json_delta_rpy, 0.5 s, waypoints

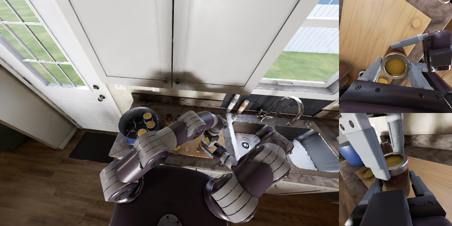R 384 -225 114, 68 68 -26, 71 -71 -1, 75. L 396 -216 164, 0 0 -100, -96 -29 0, 70. Base. Camera 19 5 903, 62 8 -78, 12 -99 0

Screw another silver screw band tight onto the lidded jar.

{"right": {"position": {"x": -0.6, "y": -0.1, "z": 2.4}, "rotation": {"roll": 0.4, "pitch": -0.4, "yaw": 0.0}, "grip": 0.53}, "left": {"position": {"x": -0.1, "y": 0.7, "z": -2.0}, "rotation": {"roll": 0.2, "pitch": -0.5, "yaw": -36.8}, "grip": 0.53}}
